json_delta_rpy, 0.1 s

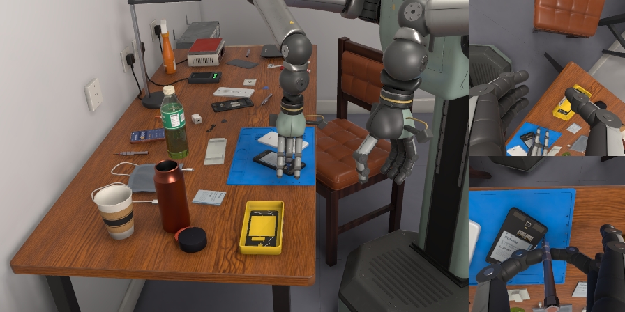R 464 -91 59, 8 -5 -100, 49 87 0, 5, tips 0 -13 129, 23 81 144, 0 10 131, -23 81 144. L 472 292 216, 18 0 -98, 98 -2 18, 52, tips 0 36 145, 23 -34 146, 0 -34 146, -23 -34 146. Base. Camera 1056 971 770, -33 -80 -49, -90 42 -8

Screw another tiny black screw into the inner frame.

{"right": {"position": {"x": 0.7, "y": -1.0, "z": 0.0}, "rotation": {"roll": -0.1, "pitch": 0.0, "yaw": -12.7}, "grip": 0.00}, "left": {"grip": 0.41}}
